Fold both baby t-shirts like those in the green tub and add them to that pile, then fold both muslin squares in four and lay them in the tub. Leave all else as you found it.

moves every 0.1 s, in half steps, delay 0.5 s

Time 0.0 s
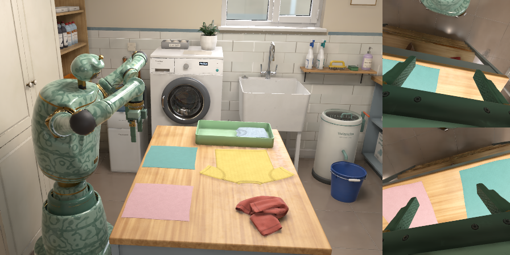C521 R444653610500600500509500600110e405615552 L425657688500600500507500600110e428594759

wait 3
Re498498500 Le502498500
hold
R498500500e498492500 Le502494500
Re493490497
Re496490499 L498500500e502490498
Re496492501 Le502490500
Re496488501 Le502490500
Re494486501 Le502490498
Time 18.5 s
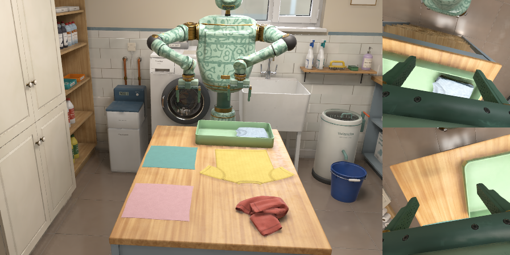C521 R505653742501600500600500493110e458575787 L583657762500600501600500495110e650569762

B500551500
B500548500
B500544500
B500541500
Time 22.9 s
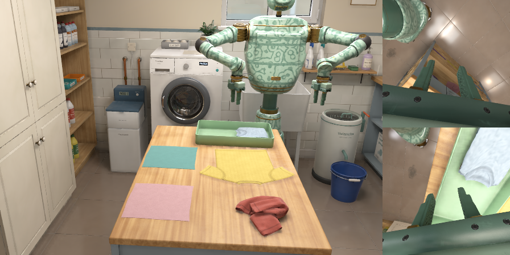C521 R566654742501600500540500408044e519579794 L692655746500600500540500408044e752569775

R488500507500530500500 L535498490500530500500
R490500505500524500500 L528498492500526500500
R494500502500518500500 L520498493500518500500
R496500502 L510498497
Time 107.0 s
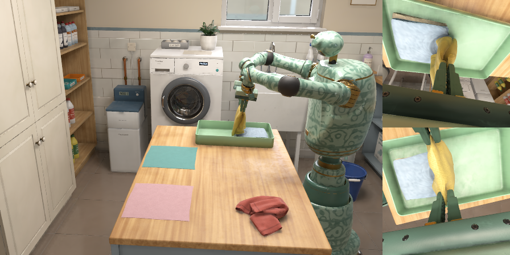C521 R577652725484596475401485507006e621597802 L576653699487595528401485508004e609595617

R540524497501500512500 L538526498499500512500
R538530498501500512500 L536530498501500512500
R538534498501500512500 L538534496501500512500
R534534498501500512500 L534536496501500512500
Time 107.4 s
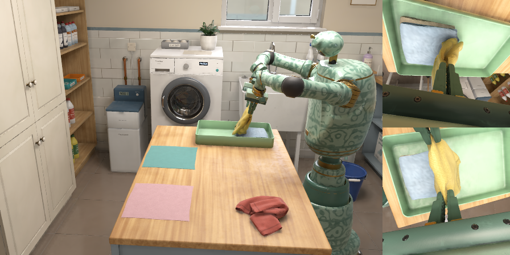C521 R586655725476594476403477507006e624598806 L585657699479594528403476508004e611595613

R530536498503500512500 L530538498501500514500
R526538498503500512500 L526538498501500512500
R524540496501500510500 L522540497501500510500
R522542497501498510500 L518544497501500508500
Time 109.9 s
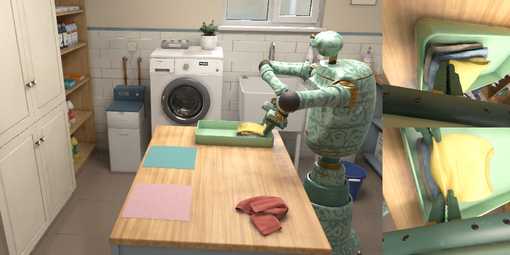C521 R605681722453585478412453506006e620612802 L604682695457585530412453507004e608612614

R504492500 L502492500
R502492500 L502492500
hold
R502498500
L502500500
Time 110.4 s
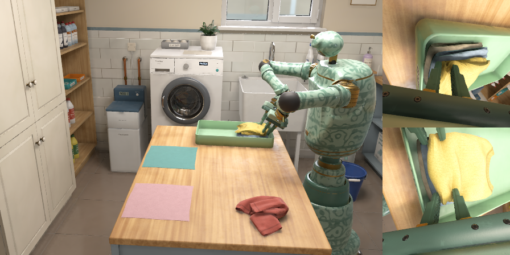C521 R606680722453585478412453506028e620612802 L604682695456585530412452507029e608612614

hold
R502498500 L504496500500500498500
R508486499500500496500 L510484499500500494500
R514470499499500490500 L514470499499500490500
R518458499499500484500 L516456499499500486500
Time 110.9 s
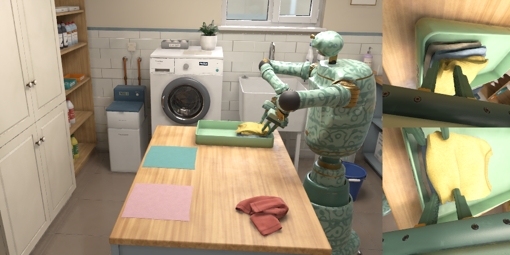C521 R606679722453585478412453506028e620611802 L605681695456585530412452507029e608611614

R516450501501500480500 L516448497497500480500
R509452511504502476500 L507450490492498476500
R501456522506502474500e517460521 L499452480490498473500
R500460532506502472500 L494456470488498473500
R501462542506504472500 L493458460488498473500
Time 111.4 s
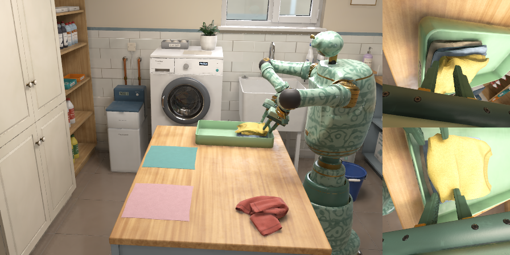C521 R608675721458588477410458506028e621607803 L607676695461587529410457507029e609605613

R501466550506504472500 L491462456488500473500
R501470552506502474500 L489468453488500475500
R501474552507502478500 L489472451491498479500
R499478550509502483500 L489476451491498487500
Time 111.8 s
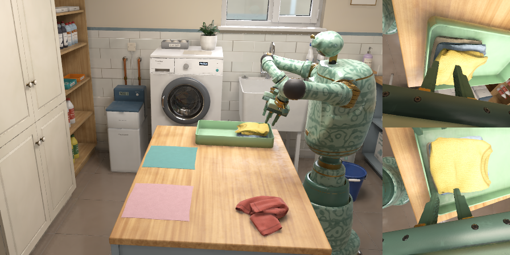C521 R609665725474595480403475506028e624599807 L608666692478594524403475508029e613593609

R497482550509500491500 L485480449490500493500
R495482552508500497500 L483482447490500499500
R491482555508500499500 L480482445492500501500
R487484555508500499500 L480484441492500501500
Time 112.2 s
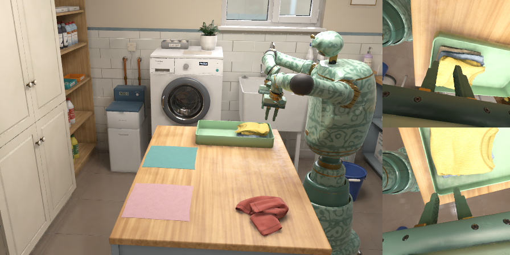C521 R610657737495599485400497508028e631596815 L605657681498599515400497508029e618589602

R486486559508500499500 L478486437492500501500
R484486561508500499500 L474486436492500501500
R484488563510500499500 L474490436490500501500
R482492561510500499500 L474492434490498503500
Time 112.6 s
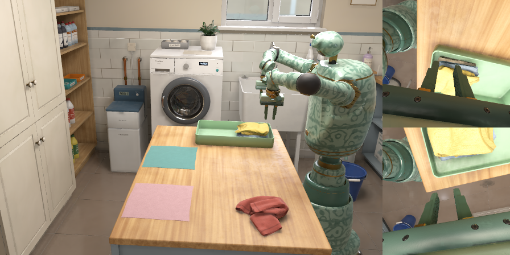C521 R609653747499599490400500508028e637593820 L602653671501599510400500508029e623588596

R483494551 L476494443
R488496539504500502500 L481498459496500500500
R495500522504500502500 L491500479
R498500506 L497500492
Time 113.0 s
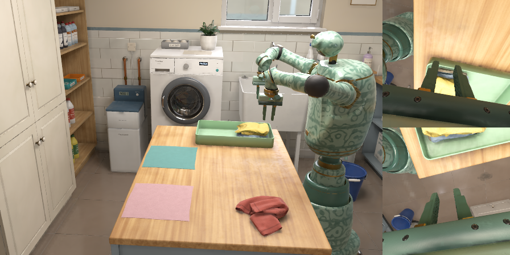C521 R605650760500600495400500508028e644592825 L597650657501600505400500508029e629589589

L502500498498500500500
hold
hold
B500503500
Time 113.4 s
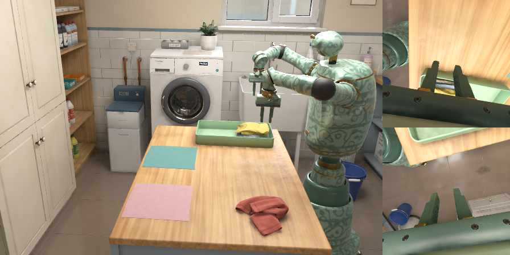C521 R602649770500600499400500508028e647592828 L592649646500600501400500508029e632590586

B500509500
B500516500
L500500496 B500524500
B501530500
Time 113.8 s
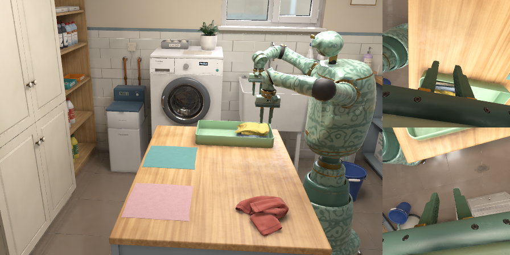C521 R602649771500600500400500508028e647592827 L592649646500600500400500508029e632590586

B501535500
B500541499
B500546499
B501550500
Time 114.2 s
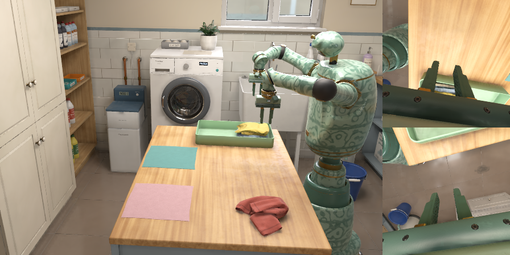C521 R602649766500600500400500508028e647592821 L592649641500600500400500508029e632590579

B501554500
B501556500
B501557500
B500560500
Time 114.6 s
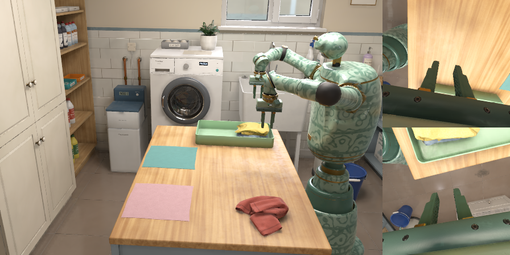C521 R601650749500600500400500508028e645592803 L591649625500600500400500508029e630590562

B500561499
B501559500
B501557500
B501555499
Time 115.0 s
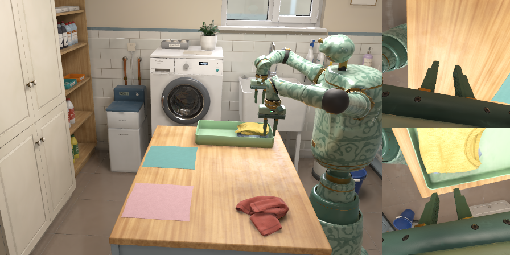C521 R599649725500600500400500508028e643592779 L589649600500600500400500508029e628590537

B501553500
B500549500
B500544500
B501541500
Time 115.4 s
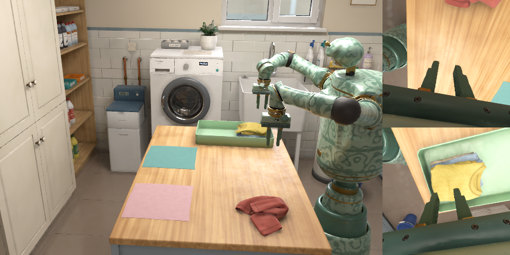C521 R597649698500600500400500508028e642592752 L587649574500600500400500508029e626590511

B501535500
B500529500
B500522500
B500515500
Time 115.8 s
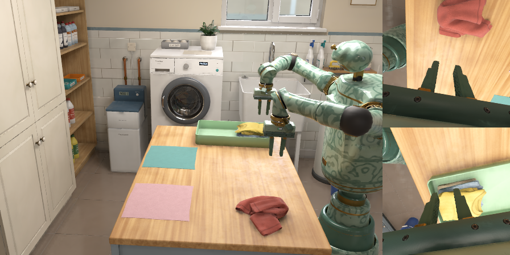C521 R595649676500600500400500508028e640592730 L585650551500600500400500508029e625590489

B500508500
hold
hold
hold
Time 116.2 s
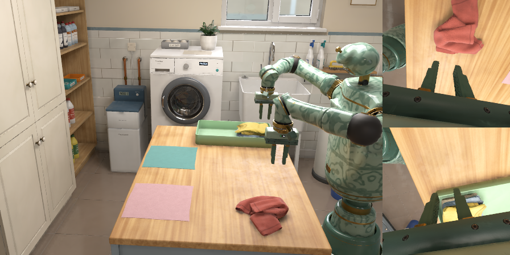C521 R594649661500600500400500508028e639592717 L584650537500600500400500508029e623590476

hold
hold
B500502500
B500510500
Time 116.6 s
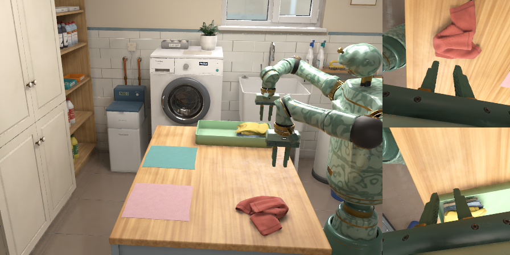C521 R594649658500600500400500508028e639592715 L583649534500600500400500508029e623590474

B500522500
B501532500
B501541501
B501548501
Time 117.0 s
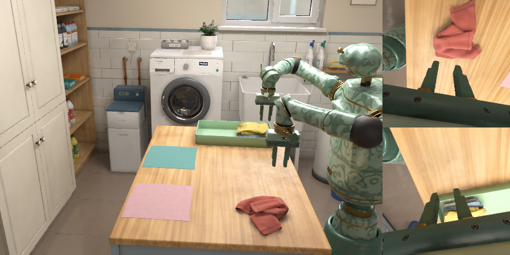C521 R594649658500600500400500508028e639592715 L584649534500600500400500508029e623590474

B501551500
B500550500
B500548500
B501541500
